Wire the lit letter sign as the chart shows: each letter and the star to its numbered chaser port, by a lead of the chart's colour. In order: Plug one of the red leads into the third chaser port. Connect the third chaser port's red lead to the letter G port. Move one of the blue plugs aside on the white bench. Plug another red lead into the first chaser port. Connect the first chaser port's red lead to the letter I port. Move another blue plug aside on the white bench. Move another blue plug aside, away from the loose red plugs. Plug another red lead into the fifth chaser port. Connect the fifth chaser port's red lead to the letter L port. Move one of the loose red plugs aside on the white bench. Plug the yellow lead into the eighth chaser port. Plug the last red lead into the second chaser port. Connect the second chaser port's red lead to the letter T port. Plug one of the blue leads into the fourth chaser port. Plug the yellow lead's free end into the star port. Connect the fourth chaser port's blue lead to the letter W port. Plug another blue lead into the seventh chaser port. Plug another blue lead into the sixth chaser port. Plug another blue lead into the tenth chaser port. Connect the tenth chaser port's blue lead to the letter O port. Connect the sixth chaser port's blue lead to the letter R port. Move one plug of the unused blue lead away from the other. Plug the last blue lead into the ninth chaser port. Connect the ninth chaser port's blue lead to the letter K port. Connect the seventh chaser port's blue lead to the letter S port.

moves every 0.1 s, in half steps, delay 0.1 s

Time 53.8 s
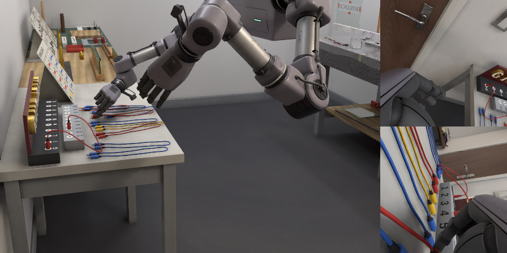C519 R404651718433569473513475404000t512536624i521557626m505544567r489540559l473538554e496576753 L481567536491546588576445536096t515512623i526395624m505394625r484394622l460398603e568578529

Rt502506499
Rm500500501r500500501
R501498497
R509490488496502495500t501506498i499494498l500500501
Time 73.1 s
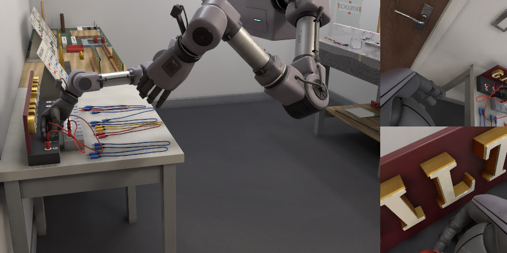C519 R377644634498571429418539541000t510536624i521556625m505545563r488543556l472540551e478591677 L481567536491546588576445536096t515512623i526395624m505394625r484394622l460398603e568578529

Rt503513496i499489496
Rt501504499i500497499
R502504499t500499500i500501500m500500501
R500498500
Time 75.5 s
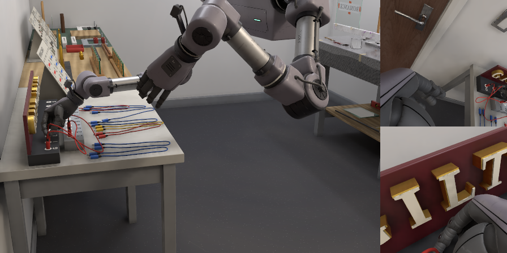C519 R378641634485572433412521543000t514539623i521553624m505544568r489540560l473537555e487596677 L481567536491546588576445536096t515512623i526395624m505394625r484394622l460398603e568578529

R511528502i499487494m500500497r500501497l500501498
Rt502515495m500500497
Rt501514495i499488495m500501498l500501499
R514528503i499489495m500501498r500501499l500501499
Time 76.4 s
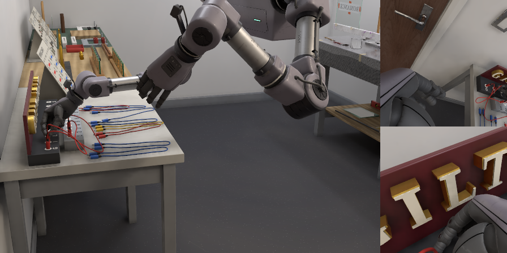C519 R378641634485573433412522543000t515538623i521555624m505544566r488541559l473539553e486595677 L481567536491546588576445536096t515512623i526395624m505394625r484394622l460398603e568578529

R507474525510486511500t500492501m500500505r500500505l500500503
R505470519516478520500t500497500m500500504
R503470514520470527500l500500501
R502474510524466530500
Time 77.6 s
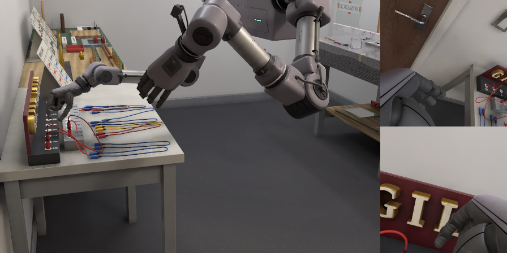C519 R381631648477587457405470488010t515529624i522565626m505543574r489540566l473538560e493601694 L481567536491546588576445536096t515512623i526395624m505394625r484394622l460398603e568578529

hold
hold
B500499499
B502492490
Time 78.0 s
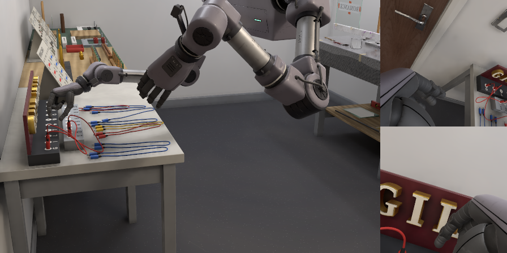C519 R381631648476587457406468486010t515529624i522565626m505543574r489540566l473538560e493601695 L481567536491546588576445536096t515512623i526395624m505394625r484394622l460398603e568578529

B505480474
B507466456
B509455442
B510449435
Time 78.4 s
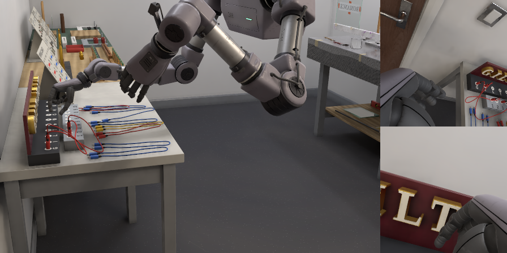C519 R377631666474587459406468492010t515529624i522565626m505543574r489540566l473538560e492601705 L469567547497546589578445531096t515512623i526395624m505394625r484394622l460398603e556578535

B509450436
B508456445
B506467458
B504482476
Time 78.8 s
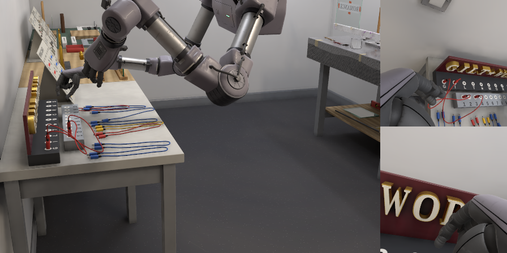C519 R371630721466587465406468511010t515529624i522565626m505543574r489540566l473538560e491601734 L438567587515546588582445515096t515512623i526395624m505394625r484394622l460398603e523578555

hold
hold
hold
hold
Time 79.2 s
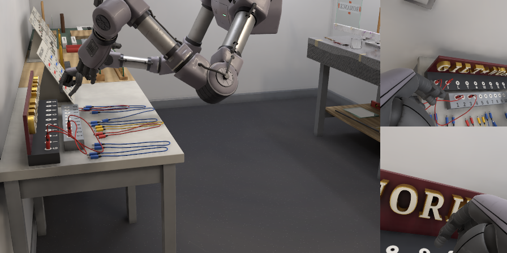C519 R371631727465587466406468513010t515529624i522565626m505543574r489540566l473538560e492601740 L435567591517546587583445513096t515512623i526395624m505394625r484394622l460398603e516578560

hold
hold
hold
R506498511509490507500
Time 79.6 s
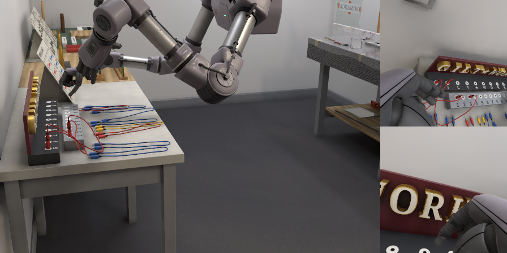C519 R371631727465587466406468513010t515529624i522565626m505543574r489540566l473538560e492601740 L435567591517546587583445513096t515512623i526395624m505394625r484394622l460398603e517578560

R514498520520480514500
R519498529528470518500
R523498534533466520500
R525498540537462525500
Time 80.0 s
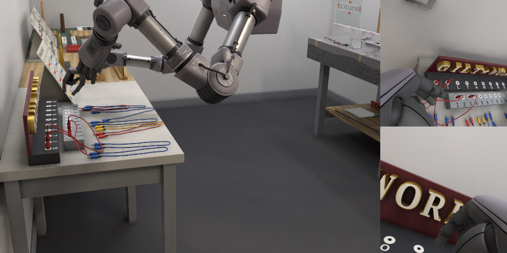C519 R374630732461588473409458493010t515529624i522565626m505543574r489540566l473538560e494601745 L435567591517546587583445513096t515512623i526395624m505394625r484394622l460398603e516578560

R528502541537460525500
R529504543539456526500
R528506541539456526500
R527514539538458527500
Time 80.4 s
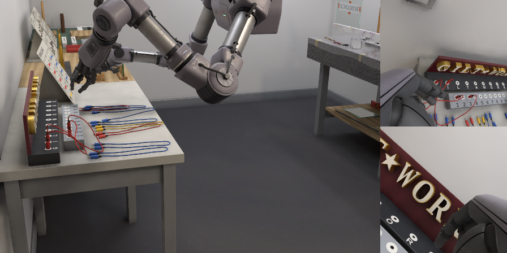C519 R378630740453587484423450460010t515529624i522565626m505543574r489540566l473538560e500599759 L435567591517546587583445513096t515512623i526395624m505394625r484394622l460398603e516578560

R526522535537460525500
R522528532537458525500
R521534528536460523500
R517540524534462524500
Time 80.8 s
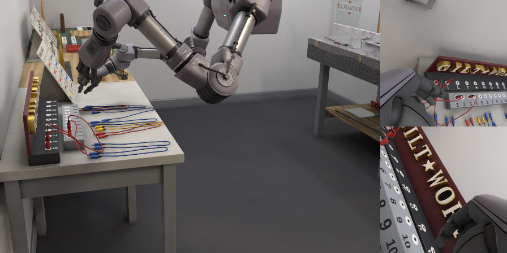C519 R383634748440580492449454427010t515529624i522565626m505543574r489540566l473538560e503594771 L435567591517546587583445513096t515512623i526395624m505394625r484394622l460398603e516578560

R513544519531466521500
R509544512525472516500
R505542507522478513500
R505538502517482511500
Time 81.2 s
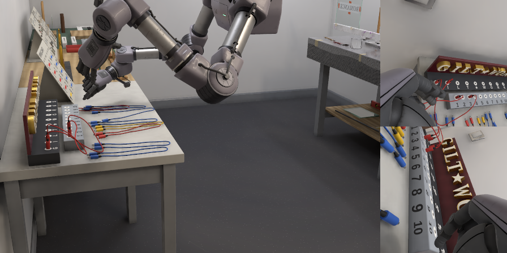C519 R386644752430571493476468408010t515529624i522565626m505543574r489540566l473538560e501591774 L435567591517546587583445513096t515512623i526395624m505394625r484394622l460398603e516578560

R502532499512486509500
R500518500508492504500
R500506500
hold
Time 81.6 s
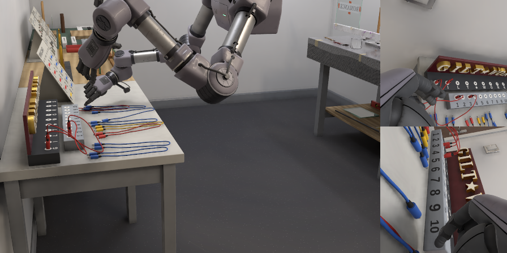C519 R386649752427568493486475404010t515529624i522565626m505543574r489540566l473538560e498592772 L435567591517546587583445513096t515512623i526395624m505394625r484394622l460398603e516578560

hold
R501510502500490500500
R503520501498482501500
R501526502498482501500
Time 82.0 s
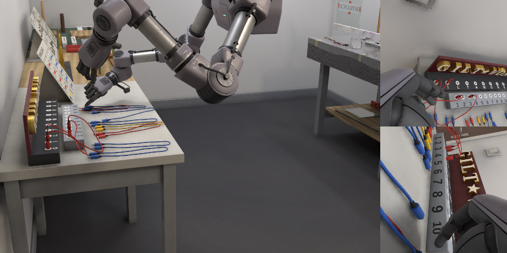C519 R387651752427568490490475404010t515529624i522565626m505543574r489540566l473538560e497592772 L435567591517546587583445513096t515512623i526395624m505394625r484394622l460398603e516578560

R502528499499486498500
R502526499499492498500
R500520500
R502514499t501499501
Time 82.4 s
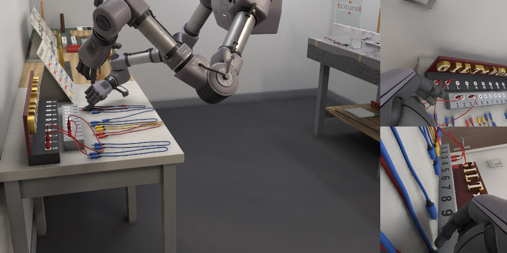C519 R387655752428568483498474403009t514530623i522565626m505543574r489540566l473538560e489590769 L435567591517546587583445513096t515512623i526395624m505394625r484394622l460398603e516578560

hold
Rt504496502
Rt505495502
Rt504497502i500497500
Rt503501501i499494500
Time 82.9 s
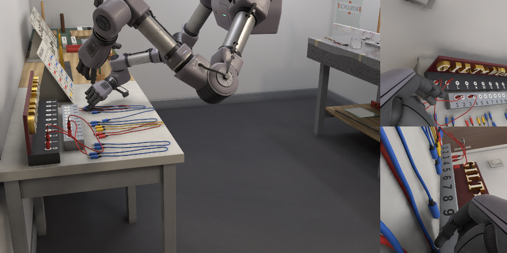C519 R387656752428568483498475403007t512532623i522565626m505543574r489540566l473538560e489590769 L435567591517546587583445513096t515512623i526395624m505394625r484394622l460398603e516578560

Rt503503501i499494500
Rt503503501i499494500
Rt503504500i499492499
Rt503506500i499492499
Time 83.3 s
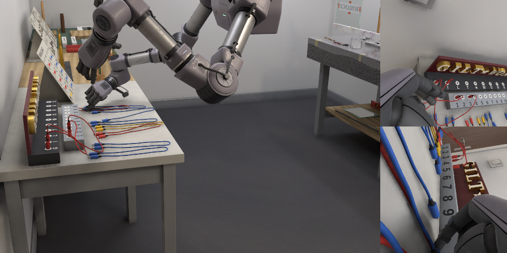C519 R387656752428568483498474403003t512534624i522561626m505543574r489540566l473538560e489590768 L435567591517546587583445513096t515512623i526395624m505394625r484394622l460398603e516578560

Rt503502500i499491499
Rt503506498i499492497
Rt504512497i499486495m500500497r500500498l500500498
R500502500502500499500t504516495i499483493r500500497
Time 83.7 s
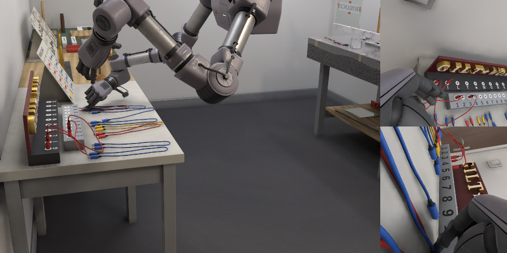C519 R387655752428568483499474404000t512535625i521557627m505543574r489540566l473538560e488589768 L435567591517546587583445513096t515512623i526395624m505394625r484394622l460398603e516578560

R501492502m500500497r500500497l500500497
R502476499m500500497r500500497
R502466499t504512497i499485495m500500497r500500497l500500498
R500474500t504509498i499489496m500500497r500500497l500500498
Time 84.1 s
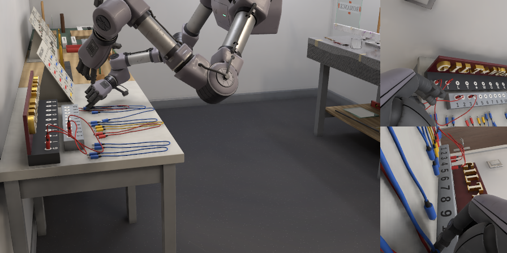C519 R387653752429568483499474403000t512537624i521557627m505544570r489540563l473538556e490590770 L435567591517546587583445513096t515512623i526395624m505394625r484394622l460398603e516578560

Rt504508498i499490497m500500497r500500497l500500498
Rr500501498l500501498
Rr500502499
Rr500501500
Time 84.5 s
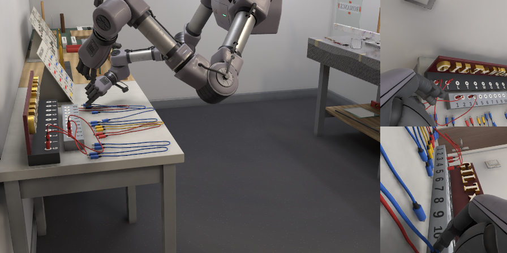C519 R387650752429568483499475403000t512536625i521556627m505544567r489540559l473538554e492590771 L435567591517546587583445513096t515512623i526395624m505394625r484394622l460398603e516578560

R505494490500498500500t503508498i499491497m500500501r500500501l500501500
R513490476l500500501
R526492471500496500500r500500501
R537500474499494498500m500500501
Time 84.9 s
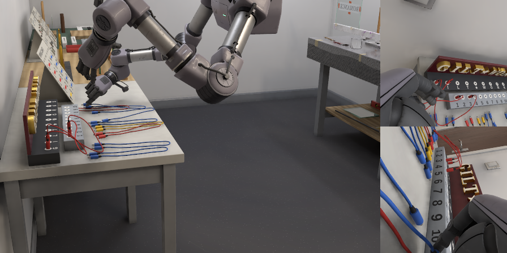C519 R388649750429568483499475403000t512536625i521556627m505544567r488541559l473539554e494590771 L435567591517546587583445513096t515512623i526395624m505394625r484394622l460398603e516578560

R543508484
R547516494500496500500
R550518503
R550518509
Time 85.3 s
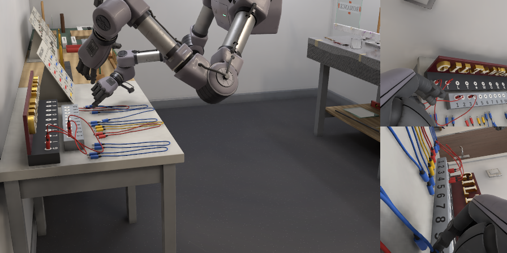C519 R396650746430568480502475403000t512536625i521556627m505544568r488541560l473538554e502592774 L435567591517546587583445513096t515512623i526395624m505394625r484394622l460398603e516578560

R547516512
R543514512
R534512511
R524510508
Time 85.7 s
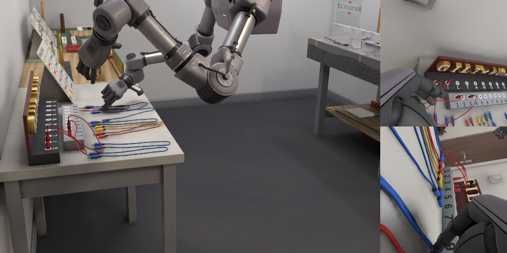C519 R406654748430568480503475403000t512536625i521556627m505544568r488541560l473538554e510591779 L435567591517546587583445513096t515512623i526395624m505394625r484394622l460398603e516578560

R512506504
R504504500
hold
hold
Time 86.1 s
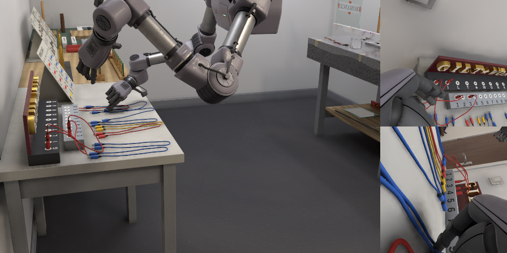C519 R410655749430568480503475403000t512536625i521556627m505544568r488541560l473538554e512590780 L435567591517546587583445513096t515512623i526395624m505394625r484394622l460398603e516578560

hold
hold
hold
R499500498
hold
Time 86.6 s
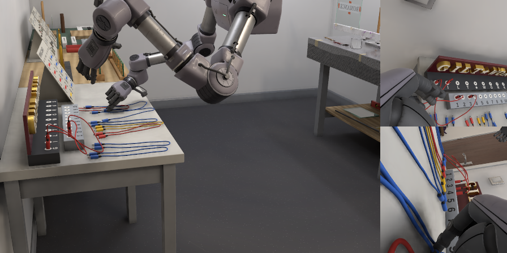C519 R409655749430568480503475403000t512536625i521556627m505544568r488541560l473538554e512590780 L435567591517546587583445513096t515512623i526395624m505394625r484394622l460398603e516578560

hold
hold
Rt503507498i499492497r500500501l500500501
Rt503502499i500498498m500500503r500499503l500500502
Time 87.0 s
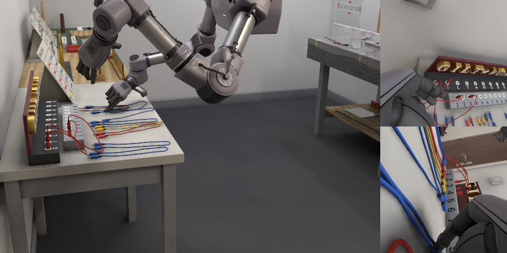C519 R409655749430568480503475403000t512536625i521556627m505544568r488541560l473538554e512590780 L435567591517546587583445513096t515512623i526395624m505394625r484394622l460398603e516578560

Rt503496499i501505499m500500505r500499505l500499504
Rt502494499i501508499m500500506r500499505l500499504
Rt502494499i501507499
Rt501494500
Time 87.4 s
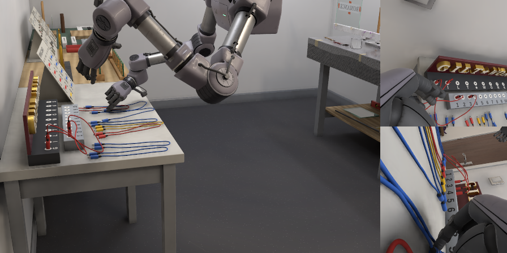C519 R409655748430568480503474403006t514532624i522562626m505543574r489540565l473538559e512590780 L435567591517546587583445513096t515512623i526395624m505394625r484394622l460398603e516578560

Rt501495501i500501500
hold
R499496503t502496501
R491482505t502495501
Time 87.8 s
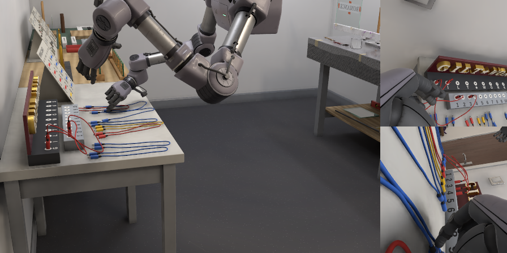C519 R409655748430568480503475403009t514530624i522565625m505543575r489540566l473538559e512590780 L435567591517546587583445513096t515512623i526395624m505394625r484394622l460398603e516578560

R477474513500502500500
R459472522500504500500t499501500
R448480526500506500500t499503500
R440488528498506501500
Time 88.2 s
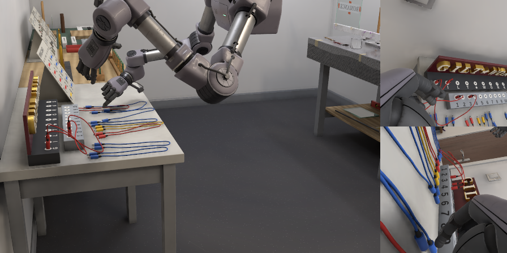C519 R404650752430568481501474403013t516526624i522564625m505543575r489540566l473538559e510589781 L435567591517546587583445513096t515512623i526395624m505394625r484394622l460398603e516578560

R441494530500506500500
R445498529500506500500
R450500527500506500500
R456502520
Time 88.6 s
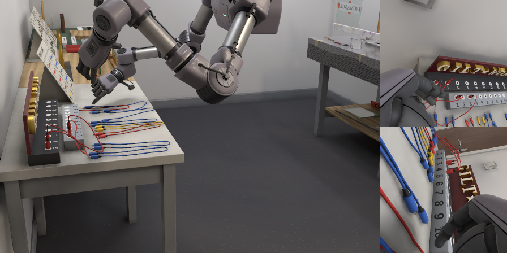C519 R392649758429568484497474404010t515528625i522564625m505543575r489540566l473538559e498588778 L435567591517546587583445513096t515512623i526395624m505394625r484394622l460398603e516578560

R471502513502504499500
R488500507
hold
R501500502500500500500
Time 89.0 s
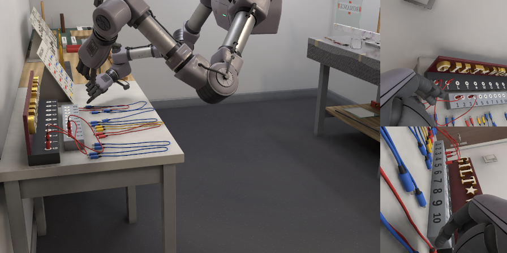C519 R386649760429568485495474404010t515529625i522564625m505543575r489540566l473538559e491587775 L435567591517546587583445513096t515512623i526395624m505394625r484394622l460398603e516578560

hold
hold
R501512497
R502522495501500502500
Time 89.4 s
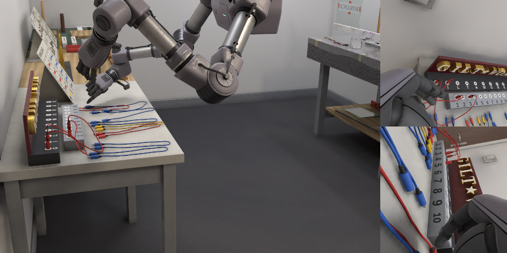C519 R387649761429568485495474403010t515529625i522564625m505543575r489540566l473538559e491587775 L435567591517546587583445513096t515512623i526395624m505394625r484394622l460398603e516578560

R502526495
R501526497
R502524499
R502518499
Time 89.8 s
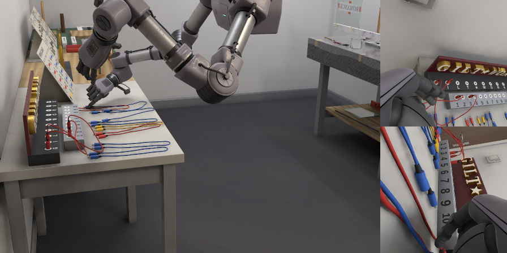C519 R387654760428568485495474403010t515529625i522564625m505543575r489540566l473538559e488587772 L435567591517546587583445513096t515512623i526395624m505394625r484394622l460398603e516578560

R502514499
R500510496t503497501
R500508496t504496501
Rt505495501
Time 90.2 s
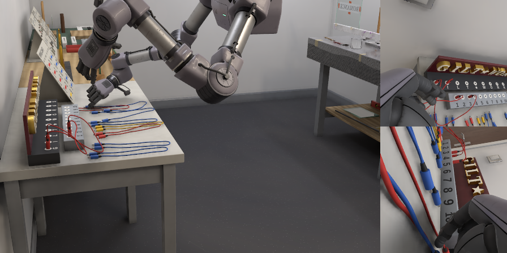C519 R387656760428568486495475403007t512532623i522564625m505543575r489540566l473538559e487587771 L435567591517546587583445513096t515512623i526395624m505394625r484394622l460398603e516578560

Rt505497501
Rt504501501i500496500
hold
Rt503502501i499495500
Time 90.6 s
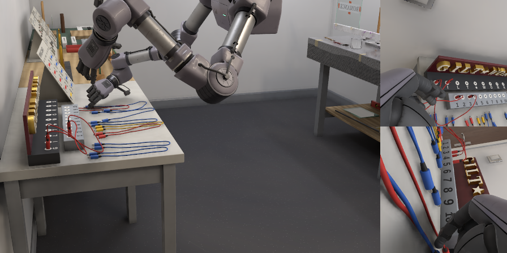C519 R387656760428568486495475403006t512532623i522562626m505543575r489540566l473538559e487587771 L435567591517546587583445513096t515512623i526395624m505394625r484394622l460398603e516578560

Rt503502501i499495500
Rt503503501i499495500
Rt503504500i499494499
Rt503506500i499493499
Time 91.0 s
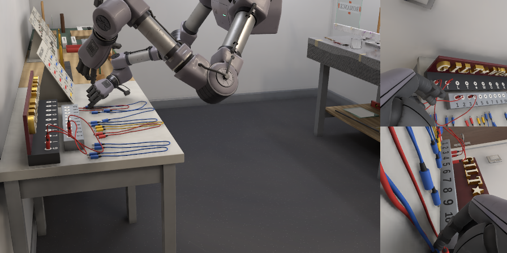C519 R387655760428567486496475403002t512534625i521559626m505543575r489540566l473538559e487587771 L435567591517546587583445513096t515512623i526395624m505394625r484394622l460398603e516578560

Rt503501500i499493499
Rt503506499i499494498m500500499
Rt504511497i499488496m500500497r500500498l500500498
R502502499t504515495i499485494r500500497
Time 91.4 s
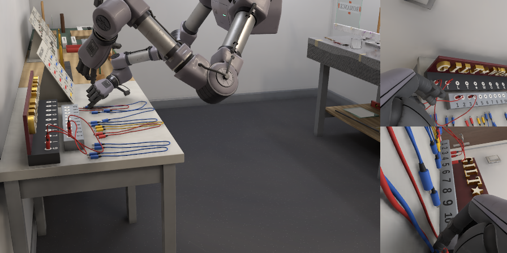C519 R387655760428567485496474404001t512535625i521557627m505543574r489540566l473538559e487587771 L435567591517546587583445513096t515512623i526395624m505394625r484394622l460398603e516578560

R502494499m500500497r500500497l500500497
R503478501t504514496m500500497r500500497
R501466502t504510498i499489496m500500497r500500497l500500498
R501472502t503507498i499492497m500500497r500500497l500500498
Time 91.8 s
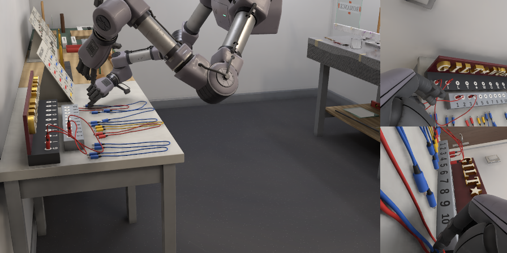C519 R387653760428568485495474403000t512536624i521556626m505544570r489540562l473538556e489587772 L435567591517546587583445513096t515512623i526395624m505394625r484394622l460398603e516578560

Rt503507498m500500497
Rr500501499l500501499
hold
hold
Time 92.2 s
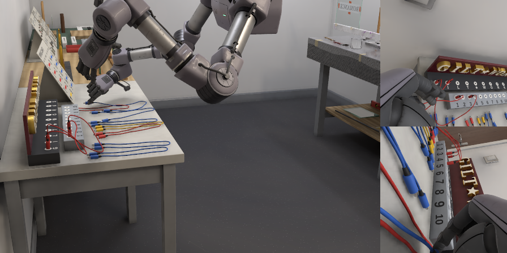C519 R387650760428568486495474403000t513535625i521557626m505544566r489541559l473538554e491587774 L435567591517546587583445513096t515512623i526395624m505394625r484394622l460398603e516578560

R504496492500496500500
R511492479500490500500i500493498m500500501
R525498474500486500500r500500501
R537508480500484500500l500500501
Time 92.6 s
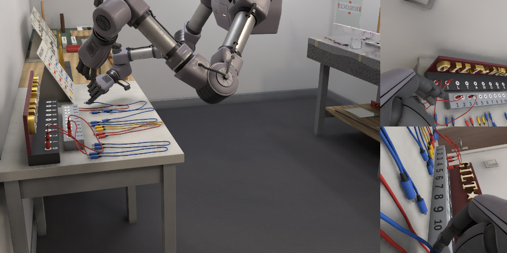C519 R389649757429568482500475403000t513536625i521557626m505544567r488541559l473538554e492587775 L435567591517546587583445513096t515512623i526395624m505394625r484394622l460398603e516578560

R547516495499486498500
R551518507
R550516514500496500500
R548512514
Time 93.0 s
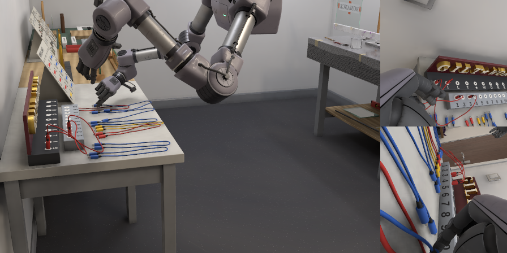C519 R399652756431568477507475404000t513536625i521557627m505544567r488541560l473538555e498588777 L435567591517546587583445513096t515512623i526395624m505394625r484394622l460398603e516578560

R539510513
R529512510
R517508506
hold
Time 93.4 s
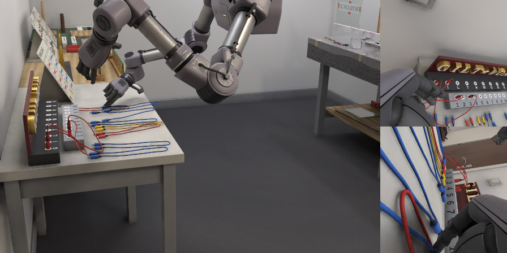C519 R406654758431568477508475404000t513536625i521557627m505544567r488541560l473538555e504587781 L435567591517546587583445513096t515512623i526395624m505394625r484394622l460398603e516578560

hold
hold
Rt502506499m500500501
Rt501503499i500496499
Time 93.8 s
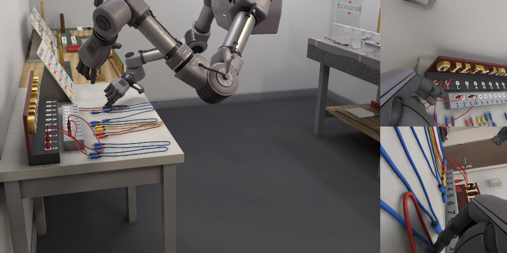C519 R406655759431568477508475404000t513536625i521557627m505544567r488541560l473538555e505587782 L435567591517546587583445513096t515512623i526395624m505394625r484394622l460398603e516578560

Rt500500499i500501500m500500499
Rt500499500m500500499
Ri500501500
Rt500499500i500501500
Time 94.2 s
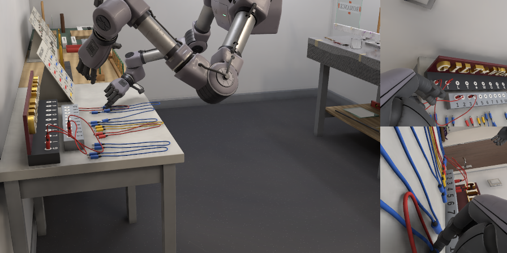C519 R406655759431568477508475404002t512534625i521559627m505544567r488541560l473538555e505587782 L435567591517546587583445513096t515512623i526395624m505394625r484394622l460398603e516578560

Rt500499500i500502500
Rt501496500i500504500m500500503r500499502l500500502
Rt502494500i501506499m500500505r500499504l500499503
Rt502496500i500504499m500500505r500500504l500499503
